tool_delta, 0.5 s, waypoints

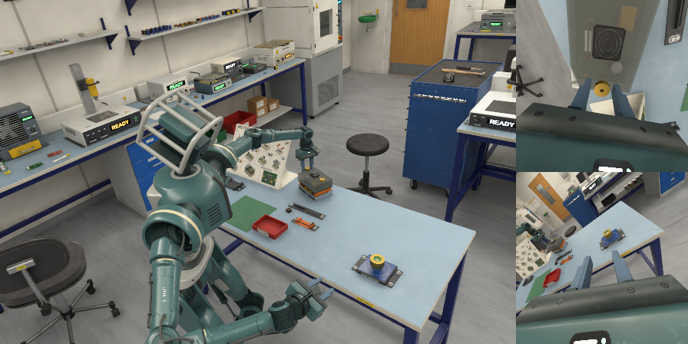R 100 870 785, 64 31 71, 63 32 -71, 36. L 151 984 1705, -1 100 0, -94 -1 -35, 38. Base. Camera 1883, -6 50 87, 99 12 0

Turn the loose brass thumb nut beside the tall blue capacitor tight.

R500500500500500500500 L500500500500500463483 B500500500
